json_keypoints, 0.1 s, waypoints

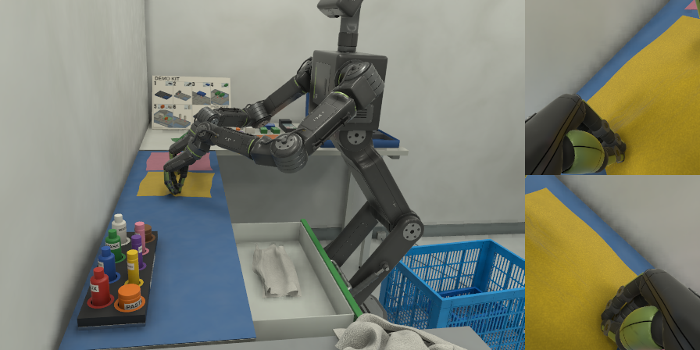R 578 -109 814, -1 0 -100, 100 9 -1, 0, tips 16 45 123, 21 55 124, 5 45 125, -12 47 121, -28 49 110. L 589 85 816, 1 0 -100, -99 17 -1, 0, tips 14 -41 126, 21 -47 125, 4 -47 126, -13 -47 121, -28 -49 110. Base. Camera 558 1432 1321, -18 -93 -32, -98 17 5
{"right": {"points": [579.4, -109.2, 933.9, 568.5, -109.8, 814.0, 588.4, -108.0, 813.9], "thumb": [16.4, 45.2, 123.1], "index": [21.1, 54.9, 124.3], "middle": [4.5, 44.7, 124.5], "ring": [-12.5, 46.7, 120.8], "little": [-27.9, 49.4, 109.6]}, "left": {"points": [587.9, 84.7, 935.6, 578.9, 86.5, 815.5, 598.6, 83.2, 815.7], "thumb": [13.7, -40.5, 125.8], "index": [21.3, -47.1, 124.5], "middle": [4.4, -46.5, 125.6], "ring": [-12.8, -47.1, 121.3], "little": [-28.0, -49.1, 109.5]}, "base": [0.0, 0.0, 0.000]}

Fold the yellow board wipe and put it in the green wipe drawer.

{"right": {"points": [579.1, -109.3, 931.9, 568.0, -109.9, 812.0, 587.9, -108.1, 811.8], "thumb": [16.8, 55.7, 119.1], "index": [20.9, 51.7, 123.0], "middle": [4.7, 42.7, 123.7], "ring": [-12.5, 46.8, 121.9], "little": [-27.8, 49.5, 109.6]}, "left": {"points": [588.0, 85.3, 933.2, 579.3, 87.3, 813.1, 599.0, 84.0, 813.3], "thumb": [16.0, -60.6, 118.6], "index": [20.1, -39.9, 122.0], "middle": [4.4, -43.1, 123.7], "ring": [-12.7, -47.3, 121.6], "little": [-27.9, -49.0, 109.5]}, "base": [0.0, -0.4, 0.000]}
